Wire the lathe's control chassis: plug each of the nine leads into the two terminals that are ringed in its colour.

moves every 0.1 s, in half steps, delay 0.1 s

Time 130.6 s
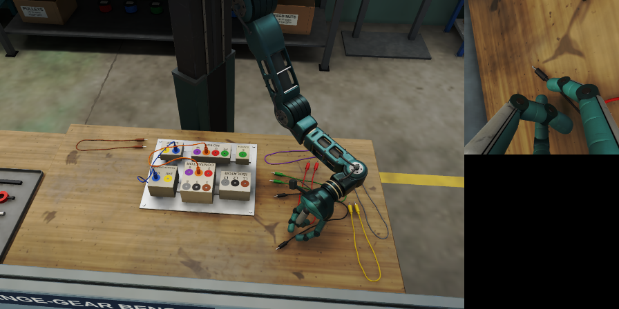C551 R544747375447576464563564543027t500529607i515509653m485509652e546702454

R479524487
R483524489
R489522493500500498500
R494520496
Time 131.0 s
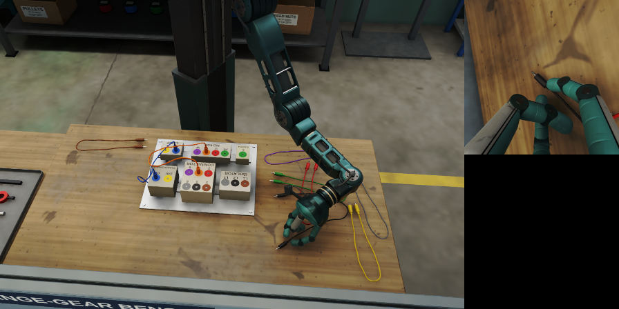C551 R540752372446576464563564543027t500530607i515509653m485509652e546701452

R496514498
R498510498
Ri502501501
R498508500i503502501m499501502
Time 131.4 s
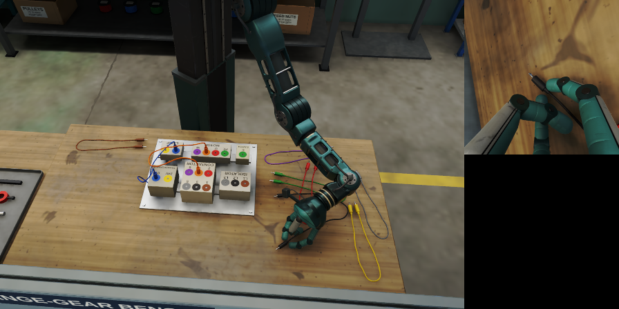C551 R540754372447577464564564542025t500529607i514508652m485509652e546700451

Ri504503502
Ri506503502m497502503
Ri495497500m505497500
Ri489494494m511494494
hold
